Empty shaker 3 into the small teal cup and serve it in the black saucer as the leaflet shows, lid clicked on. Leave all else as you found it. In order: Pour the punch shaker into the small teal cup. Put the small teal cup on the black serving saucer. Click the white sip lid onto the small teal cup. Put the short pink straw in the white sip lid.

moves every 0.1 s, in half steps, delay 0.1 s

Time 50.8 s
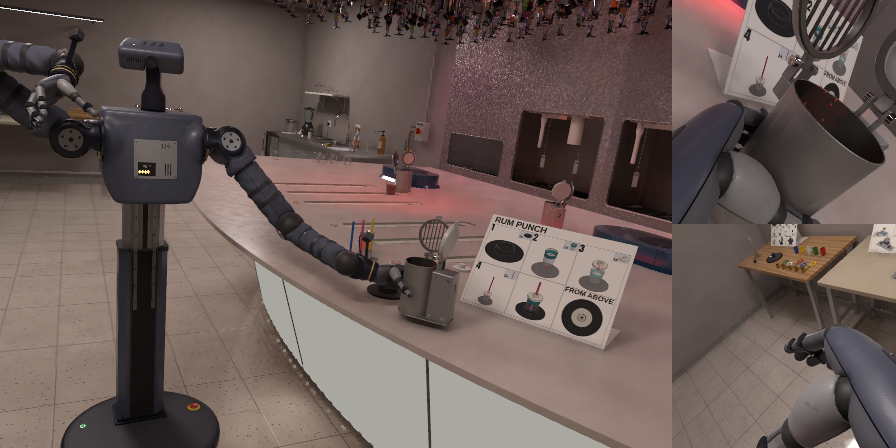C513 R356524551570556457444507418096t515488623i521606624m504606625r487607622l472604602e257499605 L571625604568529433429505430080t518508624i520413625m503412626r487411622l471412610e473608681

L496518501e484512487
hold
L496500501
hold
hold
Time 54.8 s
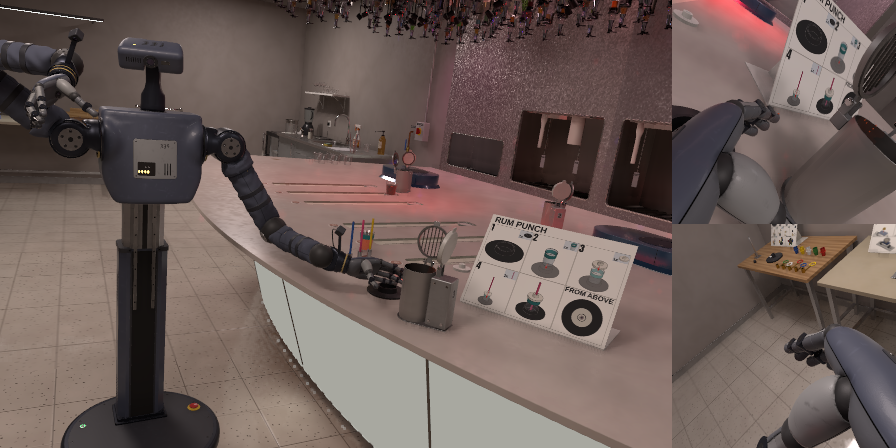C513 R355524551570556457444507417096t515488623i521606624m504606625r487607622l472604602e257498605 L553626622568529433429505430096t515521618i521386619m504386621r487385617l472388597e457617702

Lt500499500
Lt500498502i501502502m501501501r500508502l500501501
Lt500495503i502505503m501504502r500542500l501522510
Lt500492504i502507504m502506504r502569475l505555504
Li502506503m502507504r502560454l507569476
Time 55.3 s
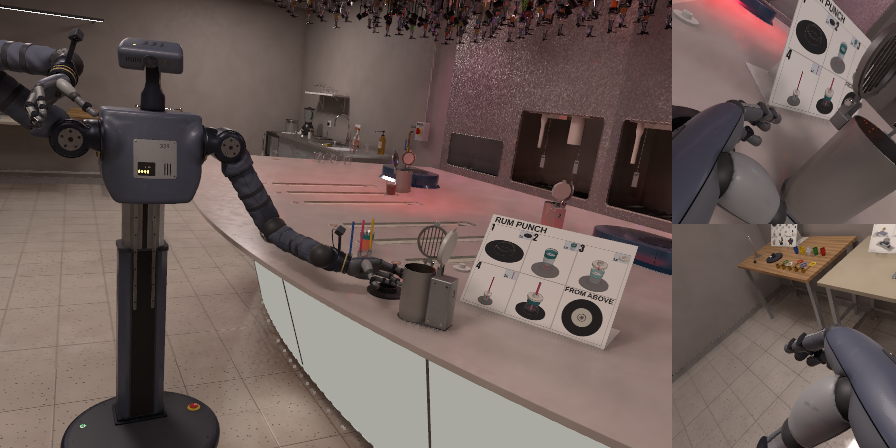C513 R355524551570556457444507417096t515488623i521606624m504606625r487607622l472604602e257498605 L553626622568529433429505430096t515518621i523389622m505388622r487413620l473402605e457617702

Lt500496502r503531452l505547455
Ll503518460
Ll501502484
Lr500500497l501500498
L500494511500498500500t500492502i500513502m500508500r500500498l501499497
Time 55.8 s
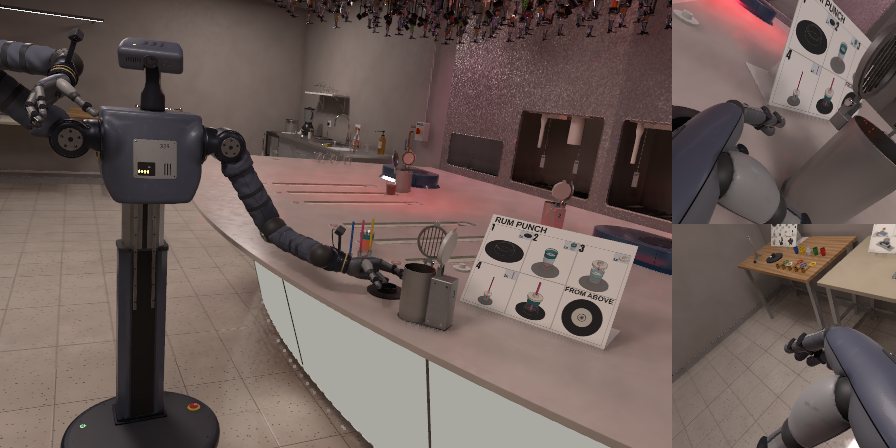C513 R355524551570556457444507417096t515488623i521606624m504606625r487607622l472604602e257498605 L553626622568529433429505430096t515512623i524394624m507394626r490460568l478462563e457617702

L503484529501494502500t500488502i500515502m500512500
L504470554501490504500t500489501i500512501m500511500
L505460575500486506500t500496500i500503500m500504500e502486549
L504454588500484506500t500498500i500501500m500505500e502482555
L503452593502482506500t500499500i500498500m500500499e499482554
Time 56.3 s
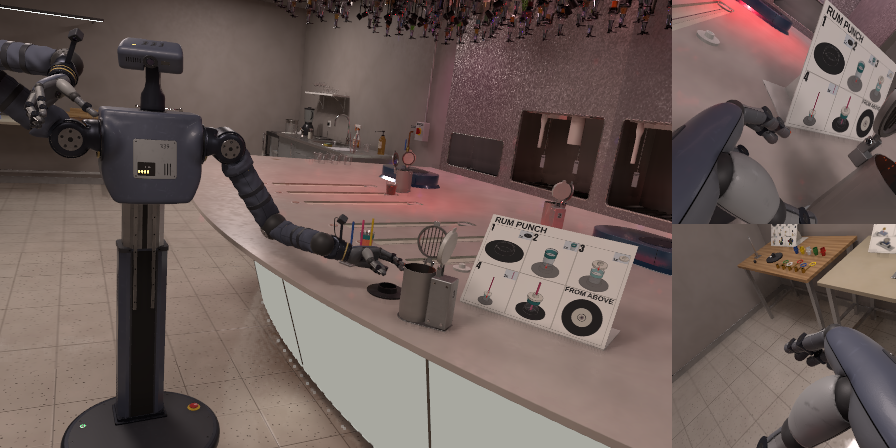C513 R355524551570556457444507417096t515488623i521606624m504606625r487607622l472604602e257498605 L553619636573532439435503424079t515501625i524408626m506406626r490460566l479461560e457616709

L502454594502482506500t500490501i499503500m500505500r500500499l500500499e493482550
L500456594502482506500t500499500i500501500m500501500r501500500l500501500e491482549
L497458598503482507500t500492500i500503500m500506500r500500499l500500499e486484548
L495462598503482507500t501477498i499511500m500513498r500499498l500500498e483486545
L493464599500482506500t500499500i500500499m500502500r500499500l501500500e480486544
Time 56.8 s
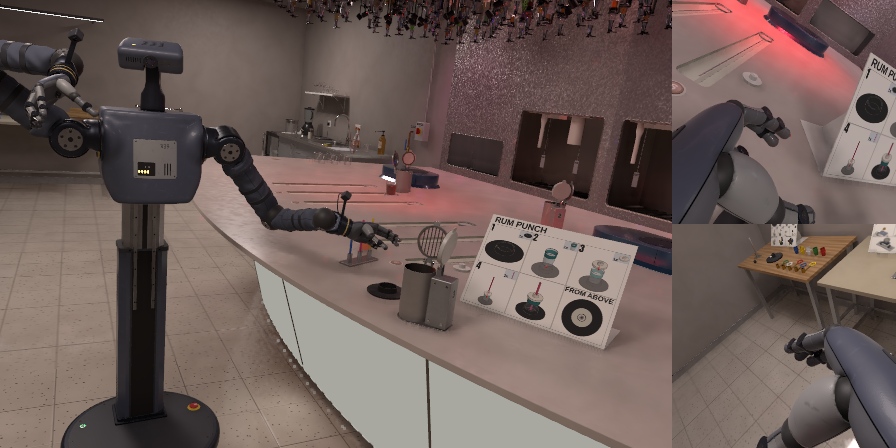C513 R355524551570556457444507417096t515488623i521606624m504606625r487607622l472604602e257499605 L553607662579538452448501415068t515493625i524410626m506411625r490460565l479461559e455611723

L491466600500482506500t500508499m500495500r500500501l500500501e479486540
L489468599503480507500e476486537
L489470599503482507500i500497500m500496500l500500501e475486535
L487472599500482506500e472488534
L485476600500482506500e471490530
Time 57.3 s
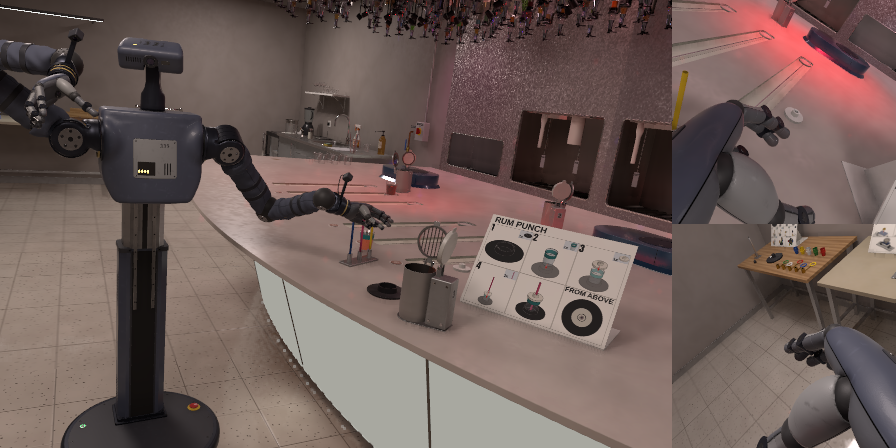C513 R355524551570556457444507417096t515488623i521606624m504606625r487607622l472604602e257498605 L550599690583543466463499407072t515496624i524409625m506410625r490460566l478461560e448607734

L483480601501480508500t500501500e470490529
L483482601503482507500e470490527
L481488601503482507500e467492526
L481492601501480508500e466492524
L479498602501480508500e466492522
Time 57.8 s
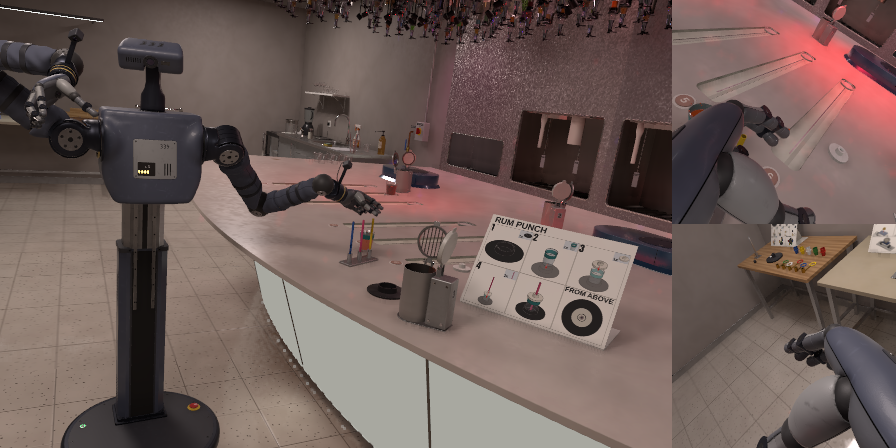C513 R355524551570556457444507417096t515488623i521606624m504606625r487607622l472604602e257499605 L545595717585550481479498402073t515498624i523409625m506409625r490460566l479461560e439604743

L477506601502480510500e463492521
L474514600502480510500e461494517
L473522598502480510500e463496514
L474532594502480510500e464498512
L473544587502480510500e466500507
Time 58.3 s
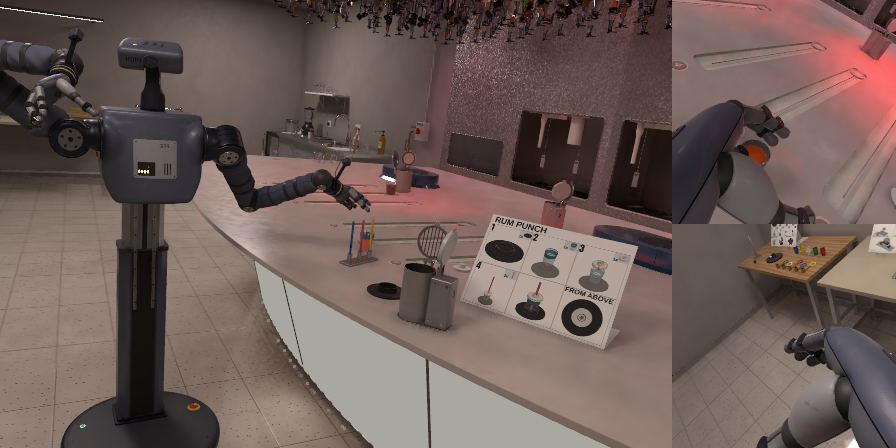C513 R355524551570556457444507417096t515488623i521606624m504606625r487607622l472604602e257498605 L537598745582558496497498400074t515498624i523409625m506409625r490460566l479461560e429602747

L472558579502478510500e468504500
L473570568502478510500e472510494
L477570552502482510500e479514491
L483558534501486508500e488512492
L490538519500490504500
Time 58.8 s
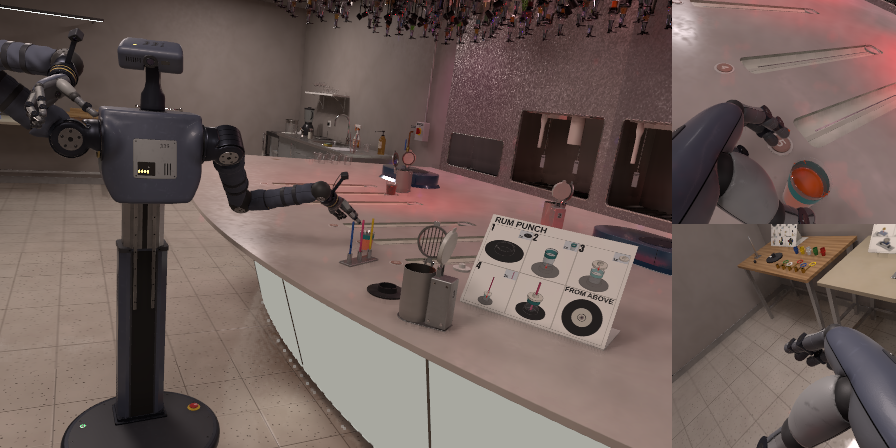C513 R355524551570556457444507417096t515488623i521606624m504606625r487607622l472604602e257498605 L530615764575565511515499401073t515498624i523409625m506409625r490460566l479461560e421604747

L497516508501496502500
L498504501
hold
hold
L515512501
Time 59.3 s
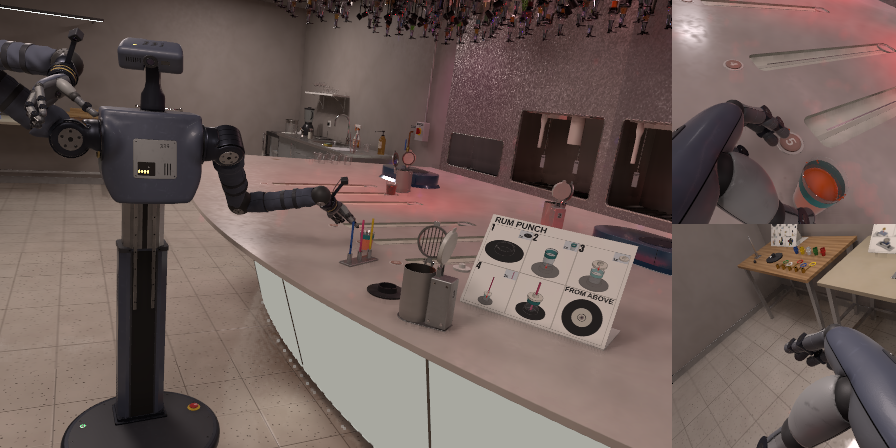C513 R355524551570556457444507417096t515488623i521606624m504606625r487607622l472604602e257498605 L529619765574566513517500402073t515498624i523409625m506409625r490460566l479461560e420605746

L530526501
L539532502
L537532503
L533530502e528500494
L527524503
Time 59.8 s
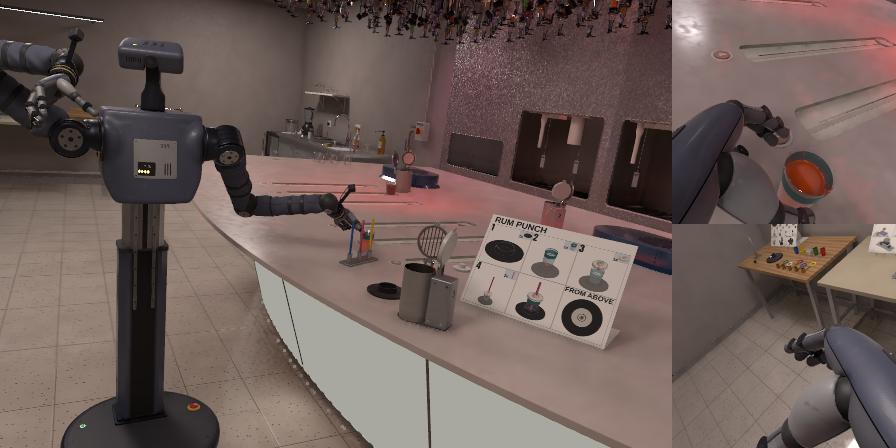C513 R356524551570556457444506417096t515488623i521606624m504606625r487607622l472604602e257498605 L537626766574566513517500402073t515498624i523409625m506409625r490460566l479461560e426607744

L523520504
L520518503
L513512501
hold
hold
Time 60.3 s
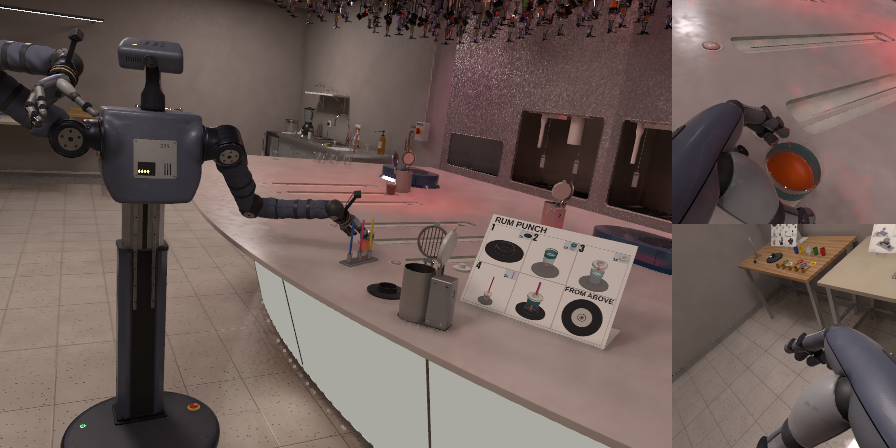C513 R356524551570556457444507417096t515488623i521606624m504606625r487607622l472604602e257498605 L542630767574566513517500402073t515498624i523409625m506409625r490460566l479461560e431607742

hold
hold
Lt500495500i500504500m500504500
Lt500494500i500505500m500505500
Lt500494500i500505500m500505500
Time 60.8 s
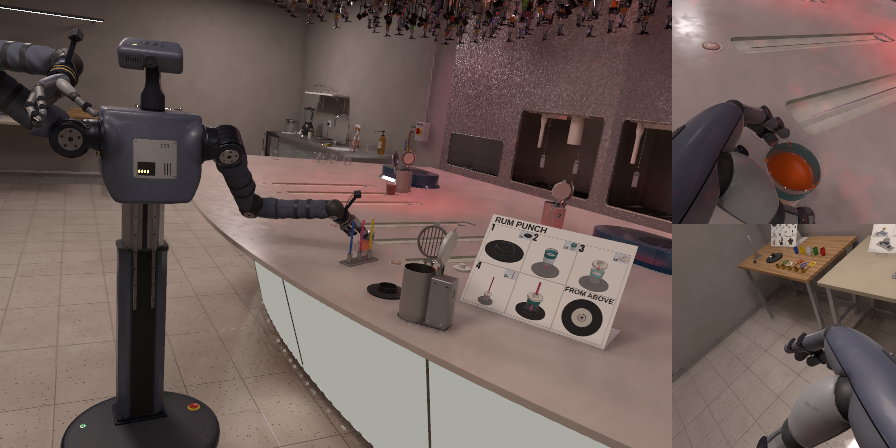C513 R355524551570556457444507417096t515488623i521606624m504606625r487607622l472604602e257498605 L542630767574566513517500402069t515495624i523411625m506411625r490460566l479461560e431607742

Lt500495500i500505500m500505500
Lt500495500i500505500m500505500
Lt500495500i500505500m500505500
Lt500496500i500505500m500505500
Lt500496500i500505500m500505500
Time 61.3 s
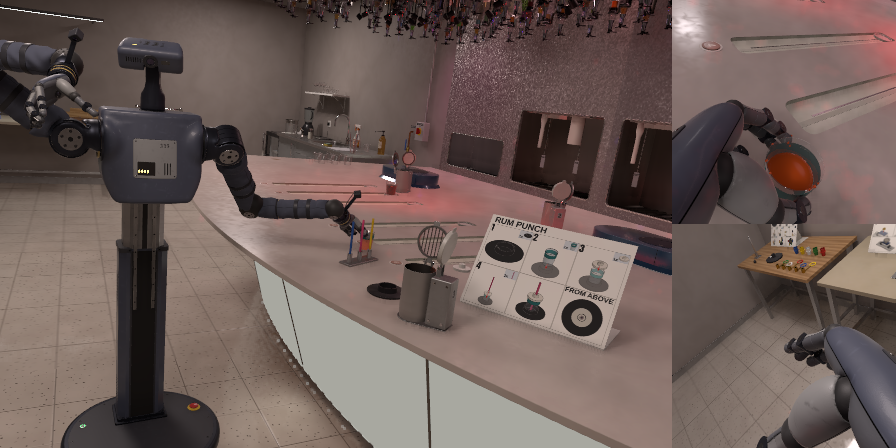C513 R355524551570556457444507417096t515488623i521606624m504606625r487607622l472604602e257498605 L542630767574566513517500402054t515487624i523419625m506419625r490460566l479461560e431607742

Lt500501500i501500500m500505500
L500500500t500497500i500501500m500501500
Lt500491499i500503499m500502499r500500498l500500498
Lt500484498i499507499m500504498r500500497l501500497
Lm500506498
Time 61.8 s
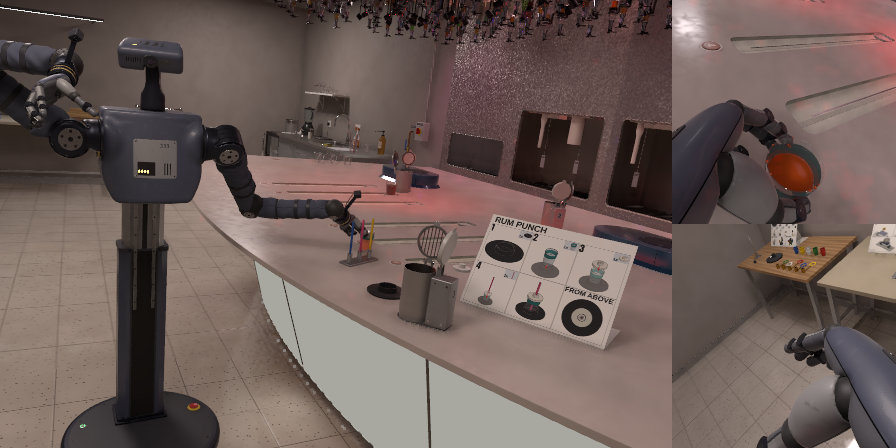C513 R355524551570556457444507417096t515488623i521606624m504606625r487607622l472604602e257498605 L542630767574566513517500402050t515486624i524421625m506421625r490460565l479461559e431607742

Lt501485498i499508500m500507499r500500497l501499497
Lr500500497
Ll500500498
Lr500500497l500500498
L500498500
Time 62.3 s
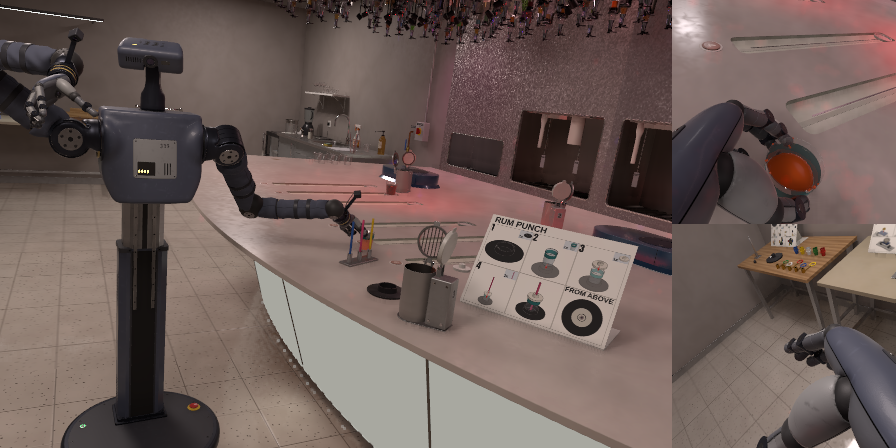C513 R355524551570556457444507417096t515488623i521606624m504606625r487607622l472604602e257498605 L542630767574566513517500402049t515485624i524421626m506422625r490460561l479460555e431607742

L500480500r500499497l500499498
L500458500
L501436502500504500500e506478521
L499424503500508500500r500499499l500499498e503470529
L501416502500514500500e501468530
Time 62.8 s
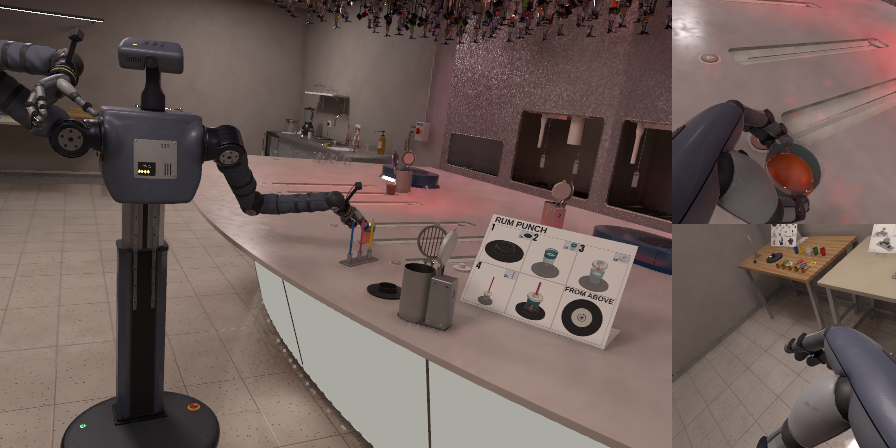C513 R356524551570556457444507417096t515488623i521606624m504606625r487607622l472604602e257498605 L542620767574566512516500401049t515485624i524421626m506422625r490459557l478459552e432605745

L502412499500518500500e501468530
L505414490500520500500r499499499e504468526
L504418477500520500500e509468522
L507424461500520500500e513472517
L509432450500520500500e518476513
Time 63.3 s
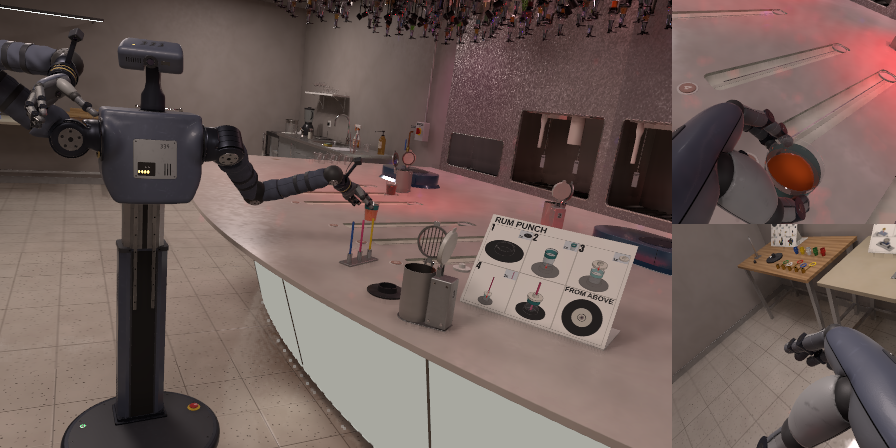C513 R355524551570556456444506417096t515488623i521606624m504606625r487607622l472604602e257499605 L543598763575566499499500400049t515485624i524421626m506422625r490458556l478459551e432596752

L511446438500520500500e526496494
L511458429500520500500e531512482
L513470422500520500500
L513478418500520500500
L513486416500518500500
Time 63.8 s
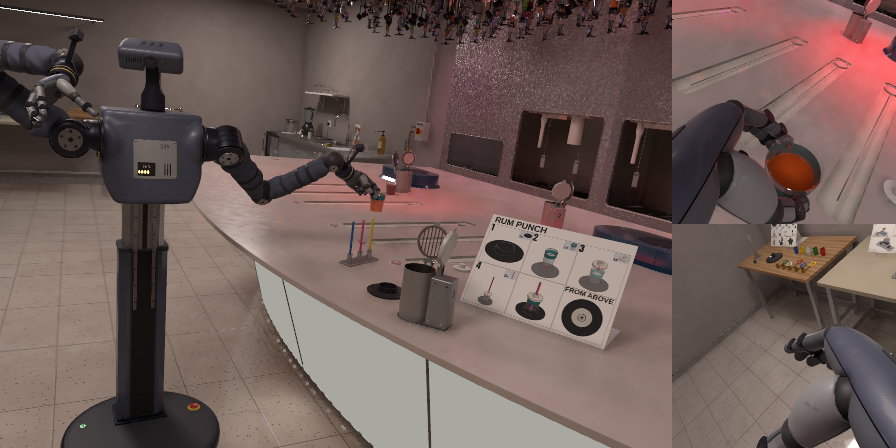C513 R355524551570556457444507418096t515488623i521606624m504606625r487607622l472604602e257499605 L547586744573566485480500402049t515485624i524421626m506422625r490458556l478459551e439595751

L511494417500518500500e525494493
L511500417500518500500e523494493
L509506417500518500500e524496491
L510510415499516498500e525498488
L511514417500516500500e525498488
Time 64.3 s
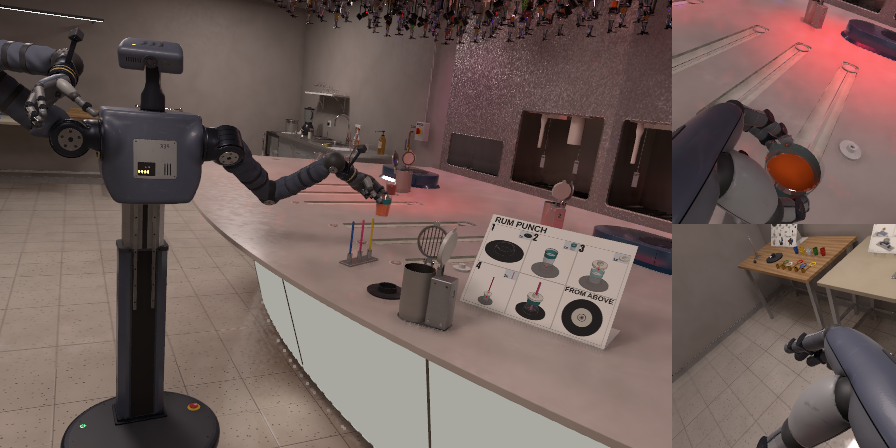C513 R355524551570556457444507417096t515488623i521606624m504606625r487607622l472604602e257498605 L550586721570566474465500406049t515485624i524421626m506422625r490458556l478459551e447594748

L509516417498516501500e527498486
L507520418498516501500e526500484
L507522418500516500500e526498484
L508524420500516500500e526498484
L508528420500516500500e526498484
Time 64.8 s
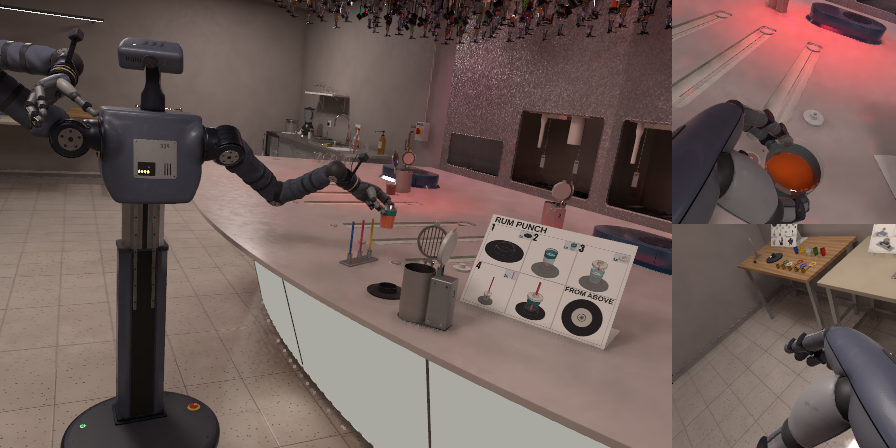C513 R355524551570556456444506417096t515488623i521606624m504606625r487607622l472604602e257498605 L553591699566566464451500413049t515485624i524421626m506422625r490458556l478459551e454593744

L506530421500516500500e525498482
L504532421500516500500t503485499m499507499r500499500e525498482
L505534423500516500500e525498482
L504538426498516501500e524498480
L502540426498516501500e522498479
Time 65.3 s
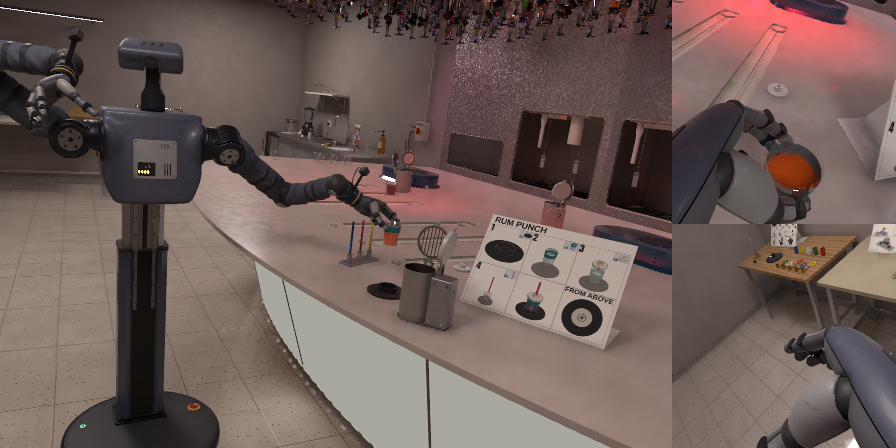C513 R355524551570556457444507417096t515488623i521606624m504606625r487607622l472604602e257499605 L555600677560566455439500421049t516485625i523421626m506422625r490457556l478459551e462593739

L500546427500516500500e521502477
L499548430500516500500t500485498e519504476
L496552435500516500500e515508477
L494554440500516500500e509510479
L492552452500514500500e504510483
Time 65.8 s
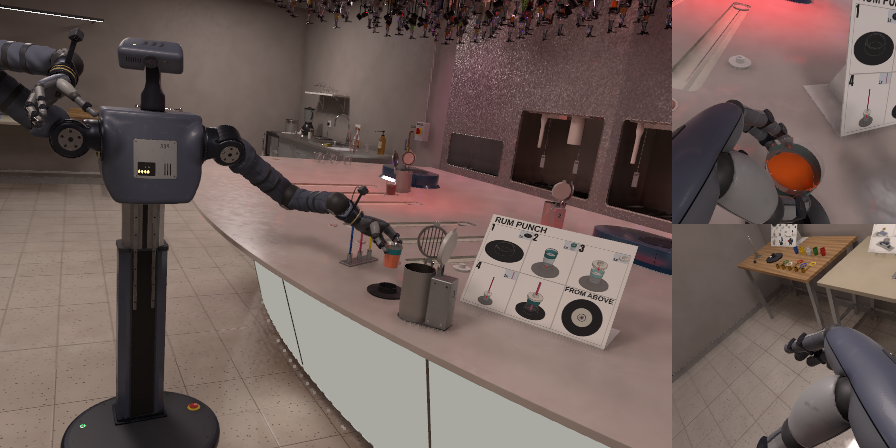C513 R355524551570556457444507418096t515488623i521606624m504606625r487607622l472604602e257498605 L555613658552566446428500430049t516485625i523421626m506422625r490457556l478459551e467593733

L493540464498512501500e502508489
L495524481
hold
hold
hold
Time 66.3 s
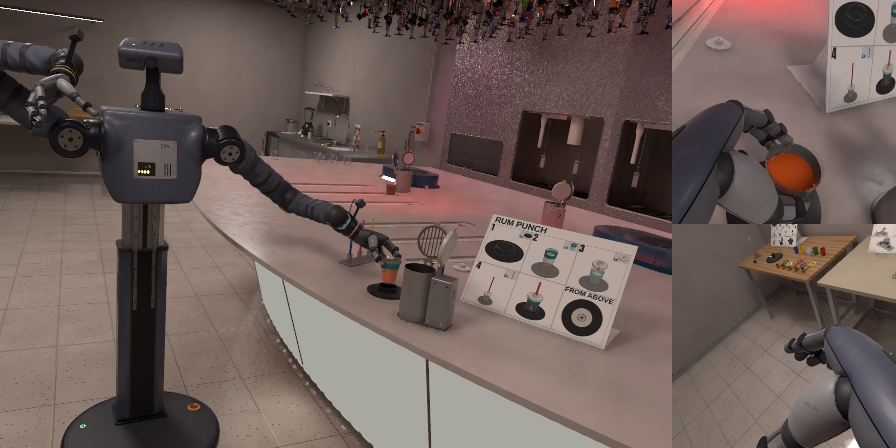C513 R355524551570556457444507417096t515488623i521606624m504606625r487607622l472604602e257499605 L553621651549566443424500435049t515485625i523421626m505422625r490457556l478459551e468596730

L500510500
L501520497501502497500
L499524498
L500522500
L501522502
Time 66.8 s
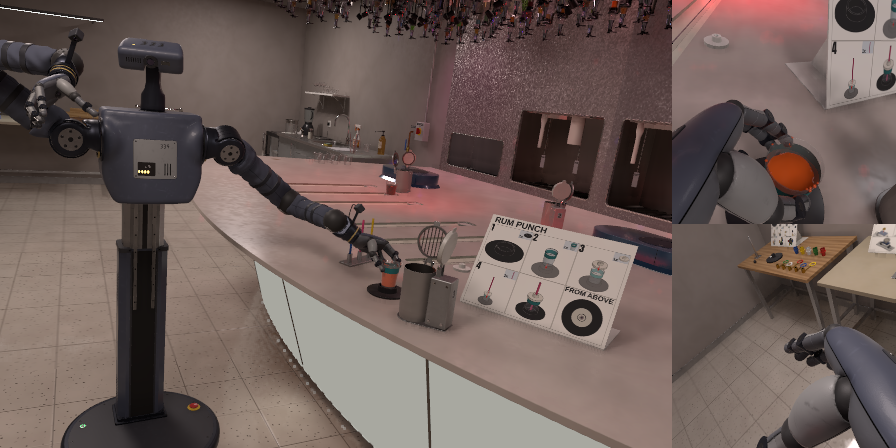C513 R355524551570556457444507417096t515488623i521606624m504606625r487607622l472604602e257499605 L553625651549566443423501436049t515485625i523421626m505422625r490457556l478459551e467597729

L500520500e499504496
L498512501e499500498
hold
hold
L500502500
